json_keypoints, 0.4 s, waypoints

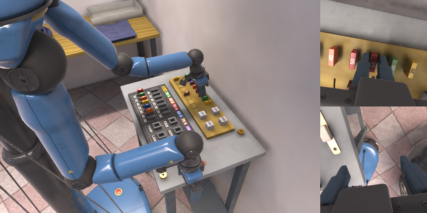R 363 -284 67, 0 0 -100, 0 -100 0, 94. L 641 153 39, 20 0 -98, 0 -100 0, 18. Base. Camera 188 -635 806, 20 70 -69, 94 -34 -7
{"right": {"points": [363.1, -283.9, 186.7, 363.2, -227.2, 66.6, 363.3, -341.2, 66.8]}, "left": {"points": [616.0, 153.3, 156.2, 640.5, 134.3, 38.7, 640.6, 172.6, 38.7]}, "base": [0.0, 0.0, 0.000]}

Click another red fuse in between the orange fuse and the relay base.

{"right": {"points": [363.1, -283.9, 186.3, 363.2, -227.1, 66.2, 363.2, -341.1, 66.5]}, "left": {"points": [615.8, 153.7, 156.1, 640.6, 143.2, 38.7, 640.7, 163.5, 38.7]}, "base": [-0.5, 0.5, 0.000]}
